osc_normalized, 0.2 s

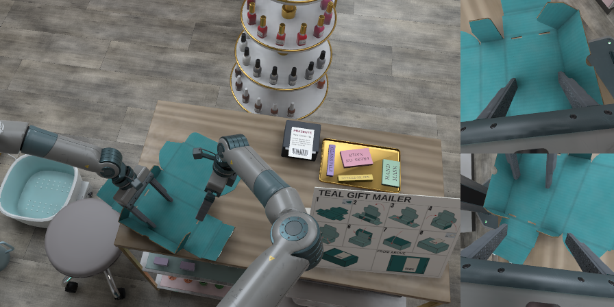R 613 -75 94, -30 21 -93, 95 10 -29, 128. L 540 66 19, -5 -52 -85, -100 10 0, 90. Base. Camera 192 -352 1339, 42 20 -88, 40 -92 -1

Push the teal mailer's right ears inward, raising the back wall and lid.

[-0.007, -0.002, -0.121, -0.016, 0.025, -0.071, -1.00, 0.000, 0.000, 0.000, 0.000, 0.000, 0.000, -0.41, 0.000, 0.000, 0.000]
